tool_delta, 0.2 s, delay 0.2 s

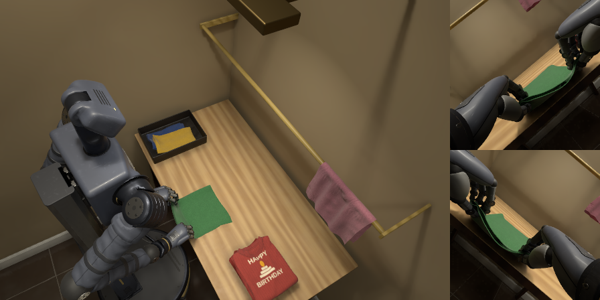R -109 1406 581, 37 86 36, 62 -52 59, 0, tips 15 37 126, 21 51 126, 4 51 127, -13 47 122, -27 48 110. L -179 1403 713, 51 85 12, -83 53 -21, 1, tips 16 -41 123, 21 -55 125, 4 -58 125, -13 -53 122, -28 -55 109. Base. Camera 2248, 3 81 59, 100 -4 0

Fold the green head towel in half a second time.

R501502500501500500500t502524491i498488495m500492496r500500500l500500500 L499499500499500500499t500497499i500503499m500501500r500501500l500501500 B500500500
